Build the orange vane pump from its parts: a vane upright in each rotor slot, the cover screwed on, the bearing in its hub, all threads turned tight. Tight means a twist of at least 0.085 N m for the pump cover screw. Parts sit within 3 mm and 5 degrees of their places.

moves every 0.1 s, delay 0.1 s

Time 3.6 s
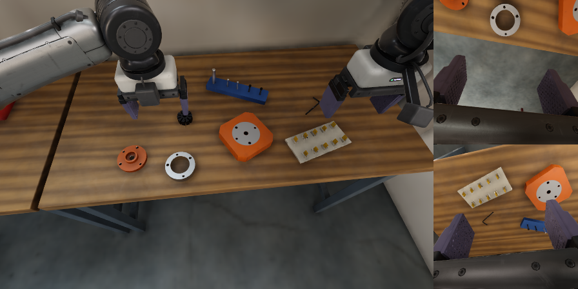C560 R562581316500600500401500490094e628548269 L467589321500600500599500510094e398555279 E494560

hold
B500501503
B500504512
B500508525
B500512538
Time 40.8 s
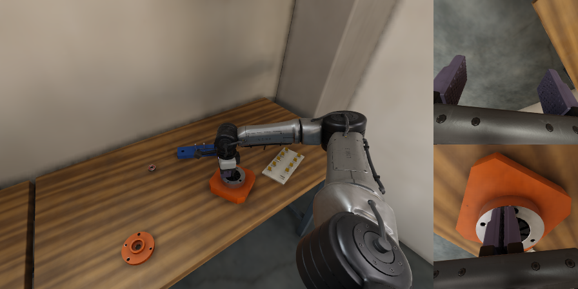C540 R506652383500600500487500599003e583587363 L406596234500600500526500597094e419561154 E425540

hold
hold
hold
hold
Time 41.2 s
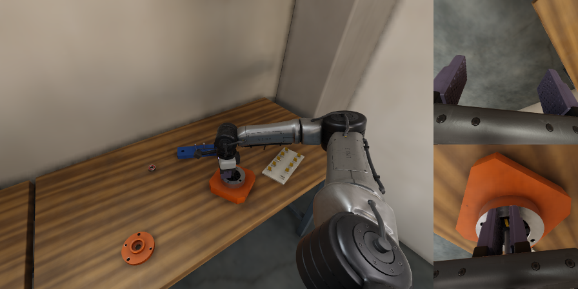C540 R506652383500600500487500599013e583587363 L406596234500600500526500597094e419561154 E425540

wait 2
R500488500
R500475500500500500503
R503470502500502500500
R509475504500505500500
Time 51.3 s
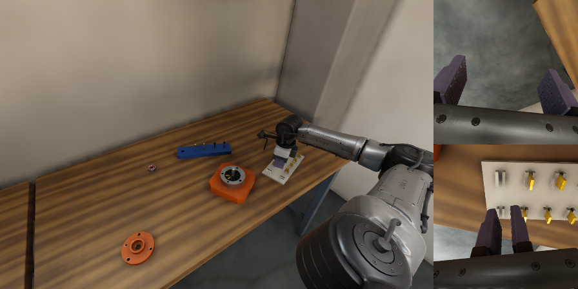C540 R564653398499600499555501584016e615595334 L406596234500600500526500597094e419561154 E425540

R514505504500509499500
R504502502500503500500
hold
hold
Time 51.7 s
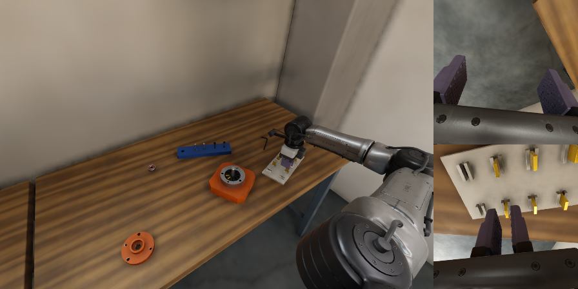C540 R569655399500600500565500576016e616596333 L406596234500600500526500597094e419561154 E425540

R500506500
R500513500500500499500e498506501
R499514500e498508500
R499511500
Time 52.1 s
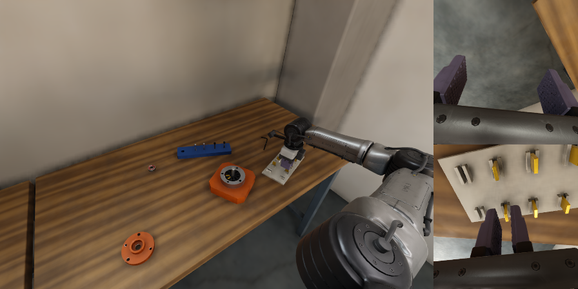C540 R569658399500600500565500576016e615597334 L406596234500600500526500597094e419561154 E425540

R500506500
hold
hold
R500500500500500500484
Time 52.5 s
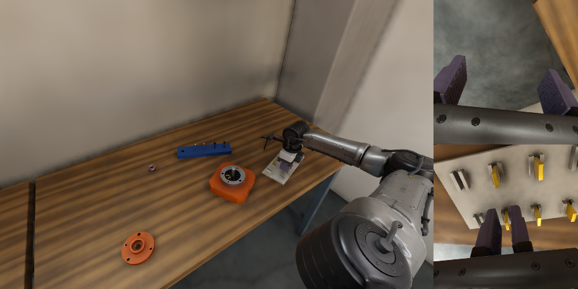C540 R569660399500600500565500576016e615598334 L406596234500600500526500597094e419561154 E425540

hold
hold
hold
hold
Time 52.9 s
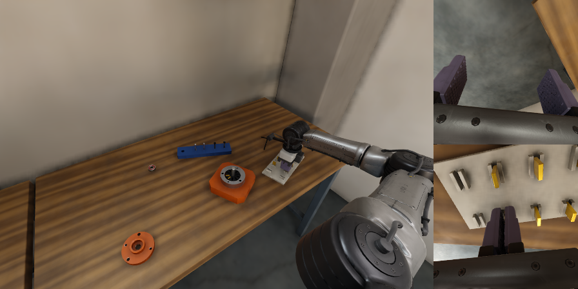C540 R569660399500600500565500576003e615598334 L406596234500600500526500597094e419561154 E425540

hold
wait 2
R500492500
R499484499500499500500
R491479496500491500500
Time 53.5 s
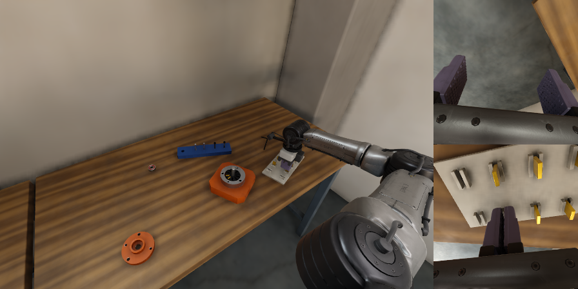C540 R569657399500600500564500577003e616597334 L406596234500600500526500597094e419561154 E425540

R481479492500480500500e499492504
R471482489500470500500e496494507
R465485487500464500500e494493510
R463487486500462500500e492490513
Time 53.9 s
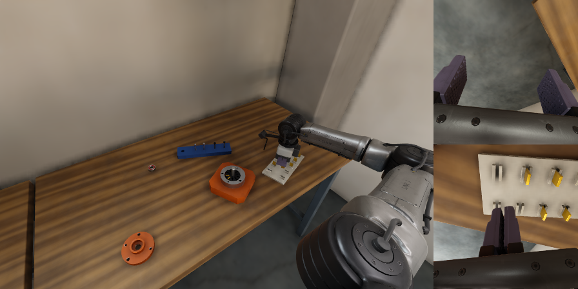C540 R559650395500600501531499595003e614593336 L406595234500600500526500597094e419561154 E425540

R463487485499461500500e490492514
R463488485499461500500e488494515
R462488485499461501500e487493516
R462488485500461501500e484492518
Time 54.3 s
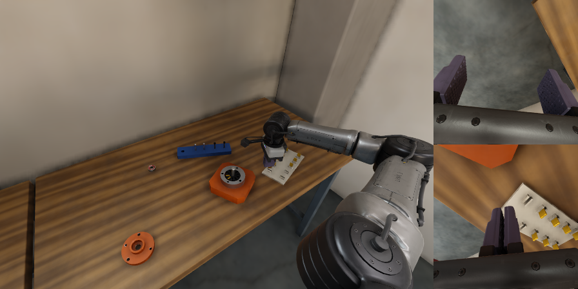C540 R543645389500600500476500597003e610590342 L406596234500600500526500597094e419561154 E425540

R462487485500461500500e482493519
R462488484500461500500e481494519
R462488485499461500500e480495519
R463488485499461500500e479494519
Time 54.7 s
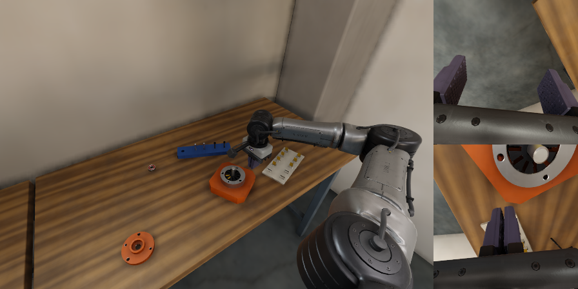C540 R528639383500600500428500569003e602587350 L406595234500600500526500597094e419561154 E425540

R463489486500462500500e475494520
R467493487500466500500e478496517
R473498489500472500500
R482508492500481500500
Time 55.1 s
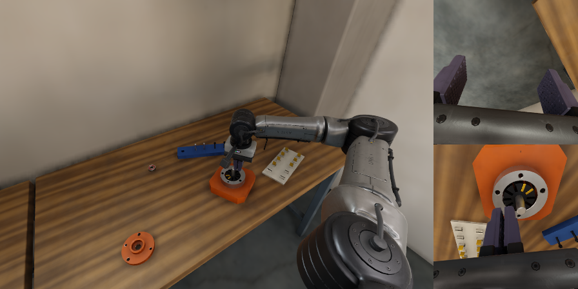C540 R514636377500600500404500527003e593585357 L406596234500600500526500597094e419561154 E425540

R491515496500489500500
R497511499
hold
R500500500
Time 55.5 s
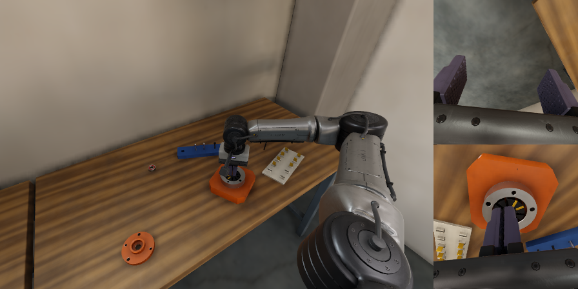C540 R512640376500600500402500518003e591585359 L406596234500600500526500597094e419561154 E425540

hold
R500501500
R500507500
R500513500
R500515500
R500514500500499500500
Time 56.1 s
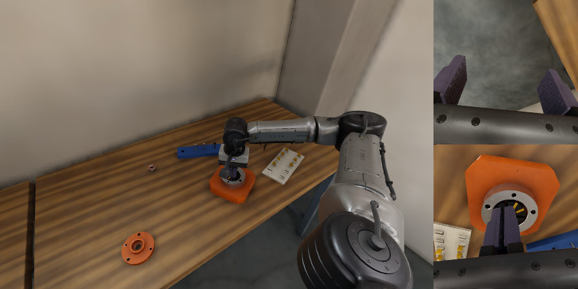C540 R512644376500600500402500518003e590584359 L406596234500600500526500597094e419561154 E425540

R500512500
R501511500e500503500
R501512500
R500513500
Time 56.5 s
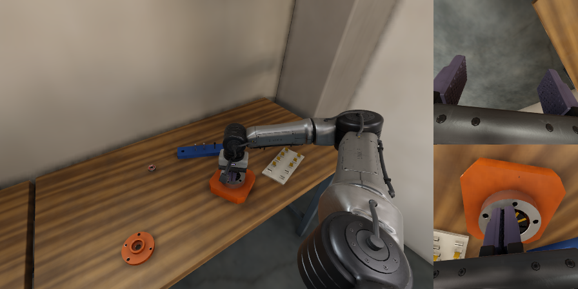C540 R512649376500600500401500517003e589585360 L406595234500600500526500597094e419561154 E425540

R500509500
hold
hold
hold
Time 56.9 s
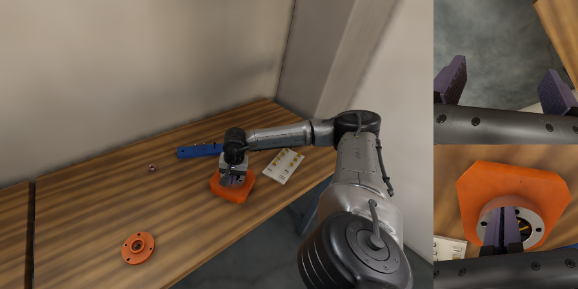C540 R512652376500600500401500517003e589584360 L406595234500600500526500597094e419561154 E425540

hold
R500500500500500500510
hold
hold
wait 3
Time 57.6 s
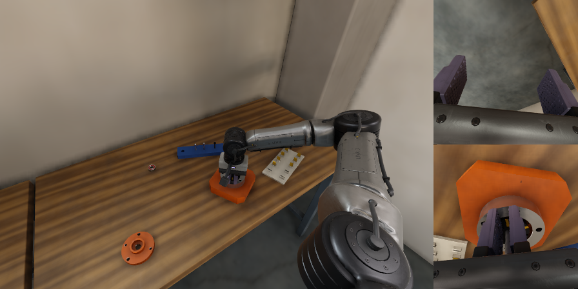C540 R512652376500600500401500517013e589584360 L406595234500600500526500597094e419561154 E425540

hold
hold
R499484500
R500470500500501500503
R504469502500505500500e509504494
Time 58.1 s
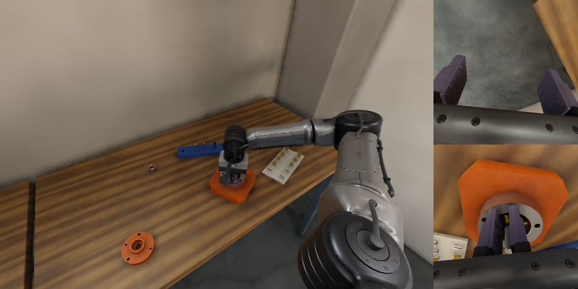C540 R512646376500600500402500517013e590584359 L406595234500600500526500597094e419561154 E425540

R509478505500510500500e511504493
R516488510500520500500e513505491
R525495516500530500500
R530500519500536500500
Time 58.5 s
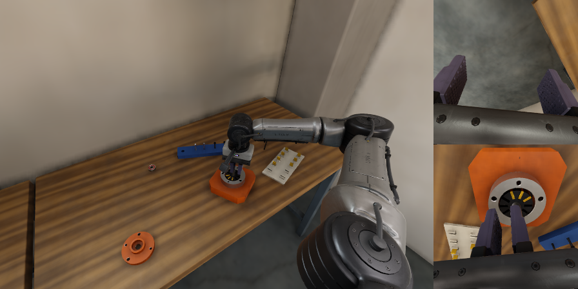C540 R518640380500600500410500543016e596586356 L406595234500600500526500597094e419561154 E425540

R531504519500538500500e518503486
R530507519500538500500e517506486
R530509519500538500500e515506487
R531511519500538500500e513505488
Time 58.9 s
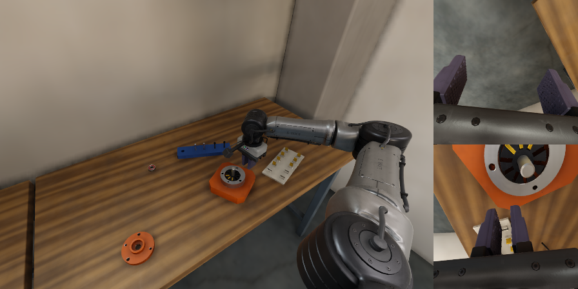C540 R530642388500600500445500583016e602588350 L406595234500600500526500597094e419561154 E425540

R531512519500537500500e511506489
R531513519500537500500e510505490
R530513519501537500500e509507490
R531513519501538499500e508507491
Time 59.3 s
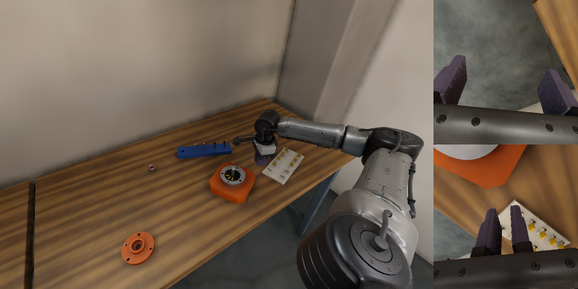C540 R543647396500600500495500600016e607590346 L406595234500600500526500597094e419561154 E425540

R531512519500538500500e506505493
R531513519500538500500e505505494
R529512518500536500500e503507495
R525511515500530500500e502507496
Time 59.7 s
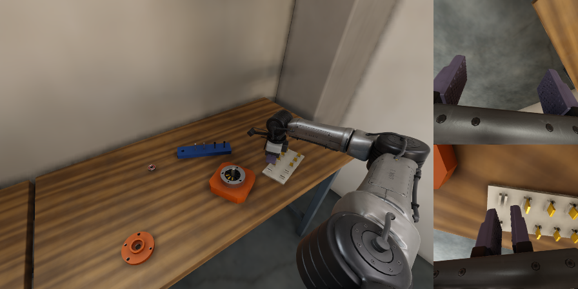C540 R556652404500600500547500588016e609593343 L406595234500600500526500597094e419561154 E425540

R518508512500522500500e500505499
R510504507501512499500
R503501502501505499500
hold
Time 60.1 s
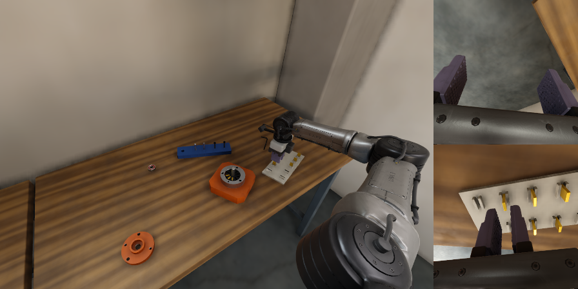C540 R561654407500600500565500576016e609594342 L406595234500600500526500597094e419561154 E425540

hold
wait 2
R500506500500499500500
R500513500
R500514500
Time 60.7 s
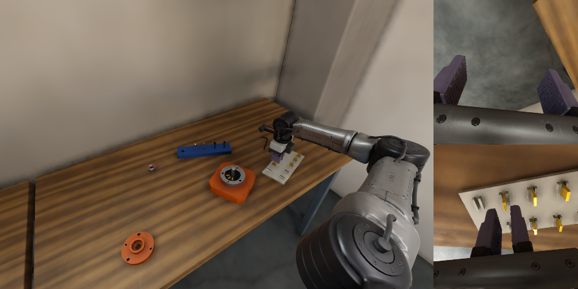C540 R561656407500600500565500576016e609594343 L406595234500600500526500597094e419561154 E425540

R500511500
hold
R500502500
hold
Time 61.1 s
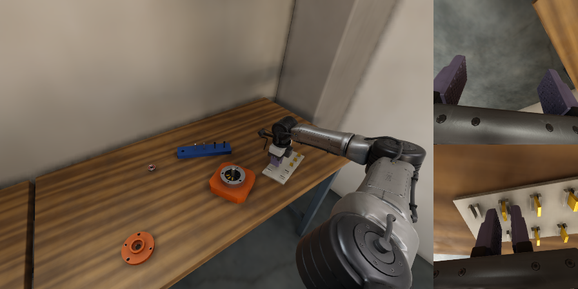C540 R561660407500600500564500576016e608595343 L406595234500600500526500597094e419561154 E425540

R500500500500500500484
hold
hold
hold
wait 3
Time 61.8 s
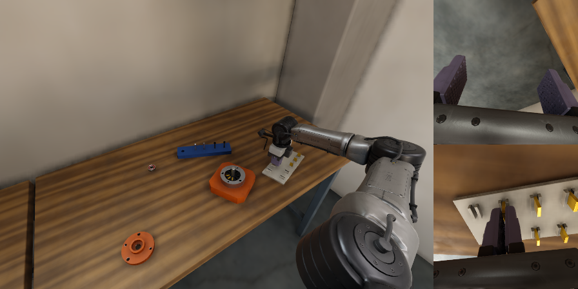C540 R561660407500600500564500576003e608595343 L406595234500600500526500597094e419561154 E425540

hold
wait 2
R500492500e501500499
R499484499e502499498
R492480494500502500500
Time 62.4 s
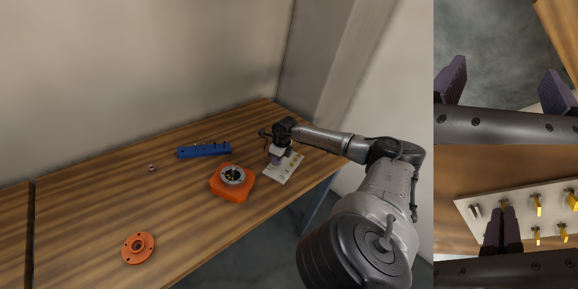C540 R561658407500600500565500576003e609594342 L406595234500600500526500597094e419561154 E425540

R481480488500505500500
R469481480500508500500
R460483474500510500500e496498505
R456485471499512500500e492501508
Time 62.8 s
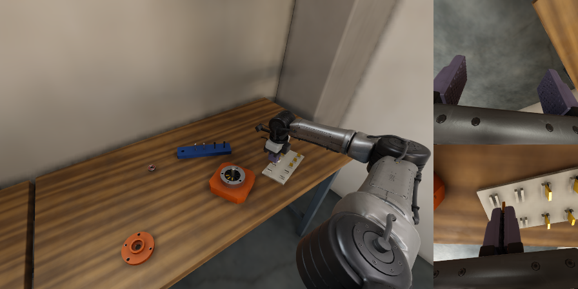C540 R552650401500600501571499571003e608593343 L406596234500600500526500597094e419561154 E425540

R455485471499512501500e489500511
R455485471499512501500e487498513
R456486471500512500500e484499515
R456487471500511500500e481499517
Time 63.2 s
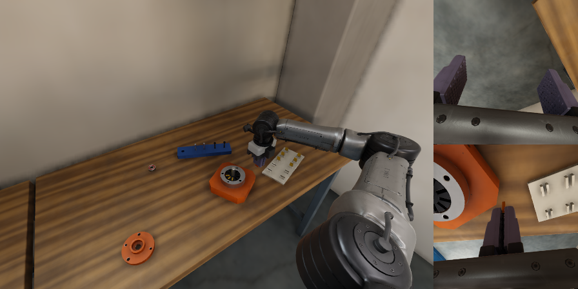C540 R533644389500600500582500558003e603593348 L406596234500600500526500597094e419561154 E425540

R458489472500511500500e479497518
R468496479499509500500e482497515
R478503486499506500500
R489512492
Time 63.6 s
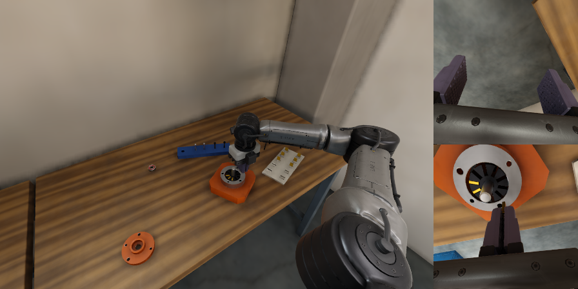C540 R518641379501600500589500546003e596591355 L406596234500600500526500597094e419561154 E425540

R495516496500501500500
R499513499
hold
hold
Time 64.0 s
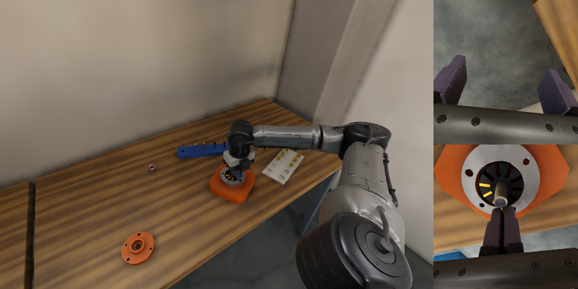C540 R516646377501600500590499544003e594591356 L406595234500600500526500597094e419561154 E425540

hold
hold
R500502500
R500504501500500501500
R500506501
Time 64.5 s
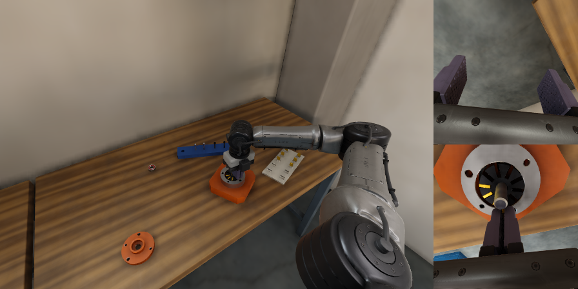C540 R516646377500600500590500544003e594591356 L406595234500600500526500597094e419561154 E425540

R501508500
R500512500e499504500
R500514500
R500509500
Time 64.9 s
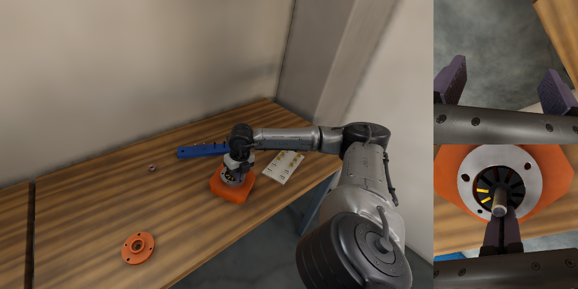C540 R516650377500600500590500544003e594592356 L406595234500600500526500597094e419561154 E425540

hold
R500500500
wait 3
R500500500500500500510
hold
hold
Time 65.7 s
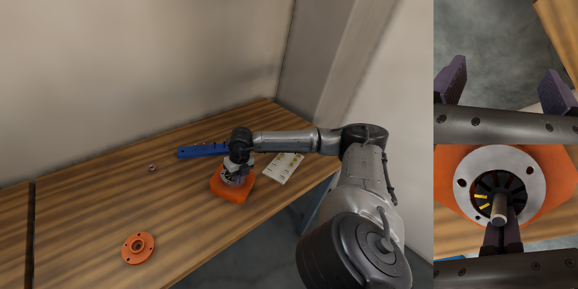C540 R516652377500600500590500544003e594592356 L406596234500600500526500597094e419561154 E425540

hold
hold
hold
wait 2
R500488500
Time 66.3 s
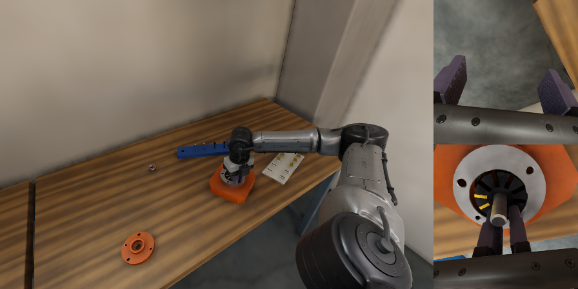C540 R516652377500600500590500544013e594592356 L406596234500600500526500597094e419561154 E425540

R502476501500500500503
R508470504500499500500
R517473508500497500500e513502490
R530486513500494500500e521505483
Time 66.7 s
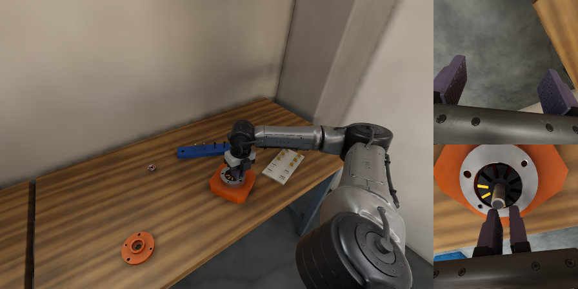C540 R518643378499600500589500545013e597591353 L406595234500600500526500597094e419561154 E425540

R542501518500492499500e524506479
R550511521500491499500e527505475
R553513523500490500500e525504475
R554514524500490500500e523502476
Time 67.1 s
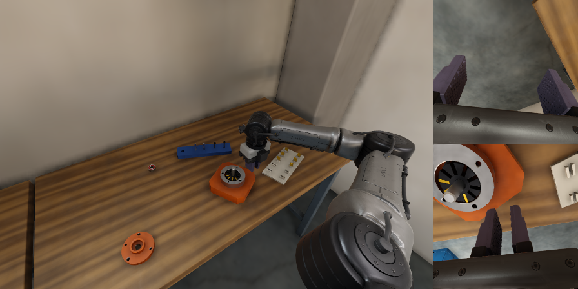C540 R536643386500600500583500555016e608593344 L406595234500600500526500597094e419561154 E425540

R554515523500490500500e519501479
R553515523500490500500e516501481
R553514523501490500500e512500485
R552514523501490500500e509501488
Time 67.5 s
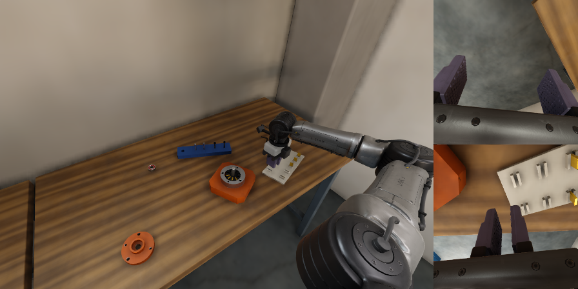C540 R558649395499600499575501567016e614594336 L406595234500600500526500597094e419561154 E425540

R551514522500490499500e507502490
R540511518500492499500e503500496
R528508513501494500500e502501497
R514504507501497500500
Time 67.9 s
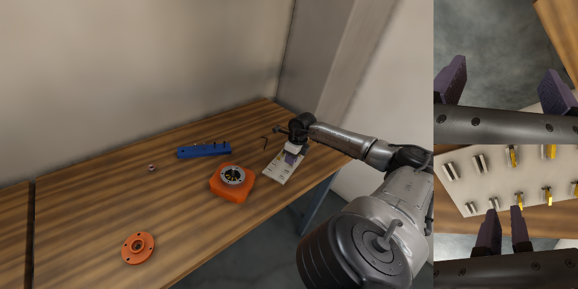C540 R576654403500600499566500575016e616594333 L406595234500600500526500597094e419561154 E425540

R505502502
hold
hold
R499506500
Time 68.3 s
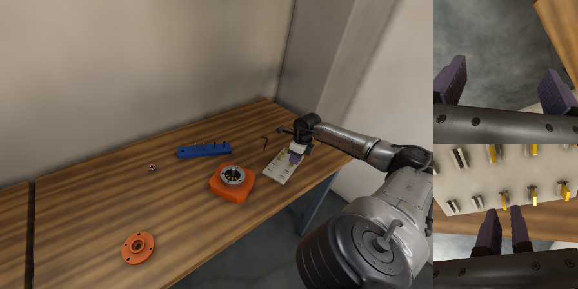C540 R579655405500600500564500576016e616594333 L406595234500600500526500597094e419561154 E425540

R499513500
R500514500
R500511500
R500506500
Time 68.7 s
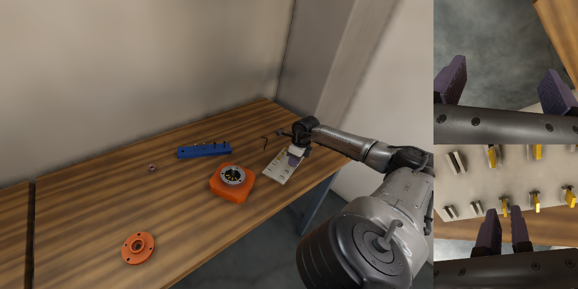C540 R579659405500600500564500576016e616596334 L406595234500600500526500597094e419561154 E425540

hold
hold
R500500500500500500484
hold
hold
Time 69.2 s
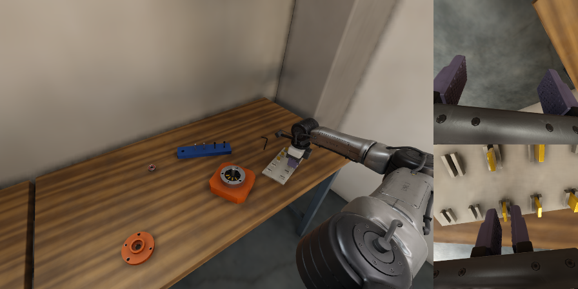C540 R579660405500600500564500576015e616596334 L406595234500600500526500597094e419561154 E425540

hold
hold
hold
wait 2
R500492500
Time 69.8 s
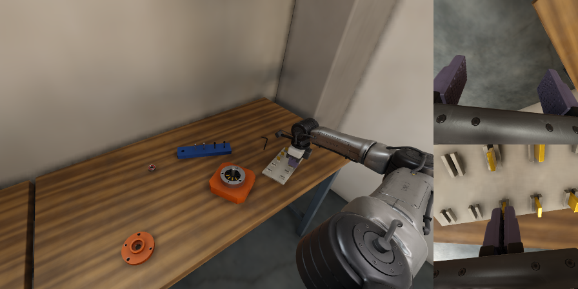C540 R579660405500600500564500576003e616596334 L406595234500600500526500597094e419561154 E425540

R499484500
R491480496500499500500e502495499
R479482491500498500500e500497501
R464485486500496500500e497497505
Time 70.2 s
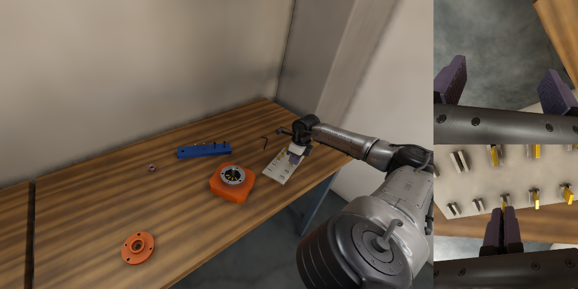C540 R576654404500600500564500577003e616594333 L406595234500600500526500597094e419561154 E425540

R454488482500495500500e494496509
R450490480499495500500e491498512
R449491479499495500500e488499515
R449492479499495500500e486499517
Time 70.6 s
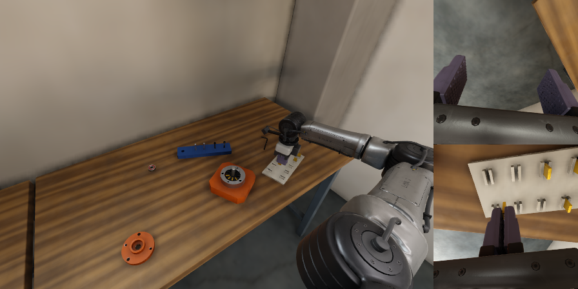C540 R558649396500600500559500581003e613593338 L406596234500600500526500597094e419561154 E425540

R448492478500494500500e484498519
R448491479500494501500e481497521
R449491479500495501500e477497523
R451493480499495500500e475496524
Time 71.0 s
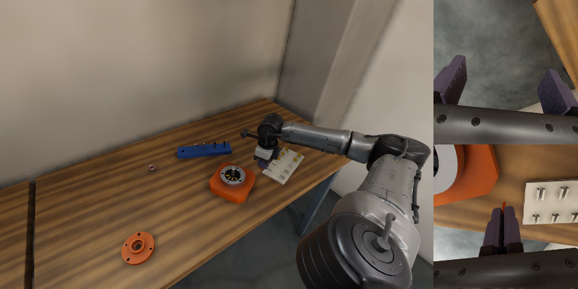C540 R537646387500600501552500585003e605592347 L406595234500600500526500597094e419561154 E425540

R455496482500495500500e474496523
R467501487500496500500e480497517
R481505492
R493506496
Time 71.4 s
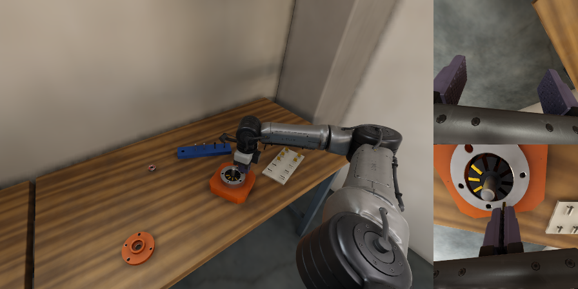C540 R521645381500600500547499588003e597590354 L406595234500600500526500597094e419561154 E425540

hold
hold
R500500500
hold
R500502500
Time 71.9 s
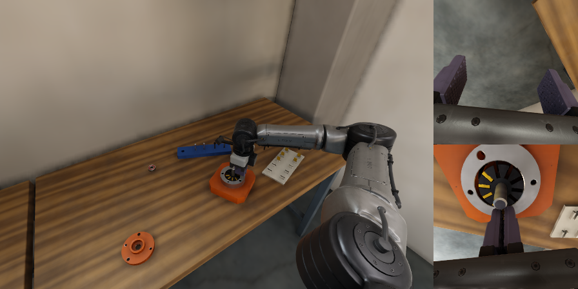C540 R519646380500600500547500588003e596590354 L406596234500600500526500597094e419561154 E425540

R500503500
R500506500
R500508500
R500512500
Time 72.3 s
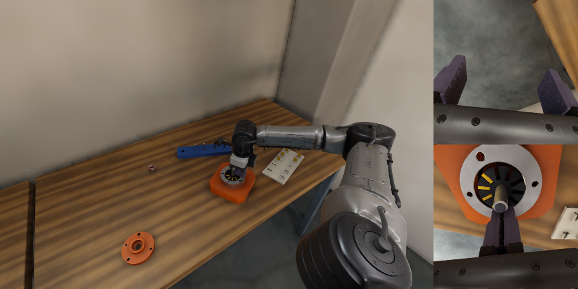C540 R519648380500600500547500588003e596590355 L406596234500600500526500597094e419561154 E425540

R500513501
R500509500
R500503500
hold
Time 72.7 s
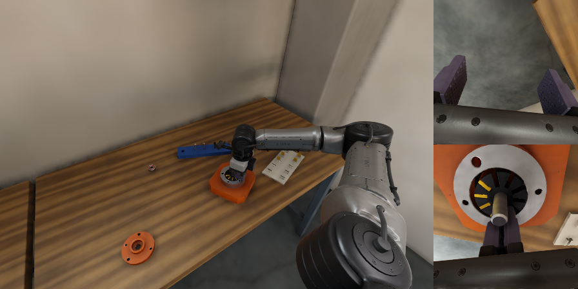C540 R519652380500600500547500588003e595590355 L406596234500600500526500597094e419561154 E425540

hold
R500500500500500500510
hold
hold
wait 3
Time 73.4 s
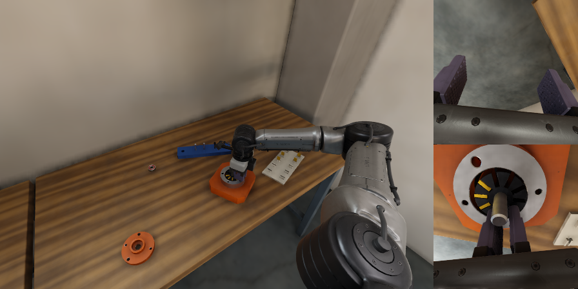C540 R519652380500600500547500588013e595590355 L406596234500600500526500597094e419561154 E425540

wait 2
R500493500
R501487501e504503497
R509486507500501500500
R519491514499503500500
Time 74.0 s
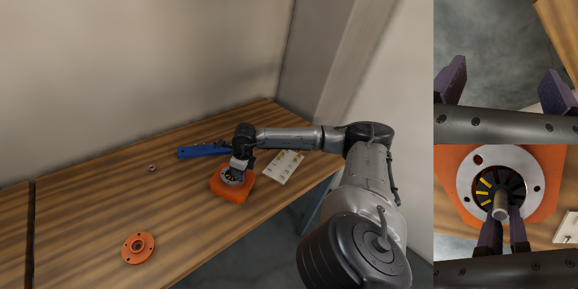C540 R520649381500600500547500588013e597591354 L406596234500600500526500597094e419561154 E425540

R533498523499504500500
R542504529500505500500e520504483
R547508533501506500500e518507483
R547509534500506500503e514506486
